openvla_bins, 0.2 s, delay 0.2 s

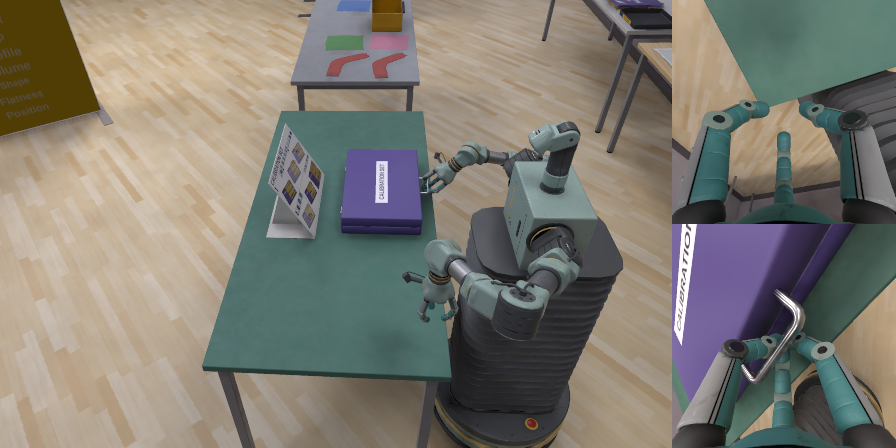R 374 -146 2143, -63 55 55, 78 51 37, 0, tips 0 -8 145, 5 1 146, -6 1 146. L 282 256 1477, 3 75 66, -10 -65 75, 40, tips 0 28 147, 24 -14 146, -24 -14 147. Base. Camera 1354, -4 -75 -66

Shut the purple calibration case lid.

128 128 128 128 128 128 0 128 116 135 144 136 140 112 136 140 128 128 128 128 128 128 72 128 128 128 128 128 128 128 128 128 128 128 128
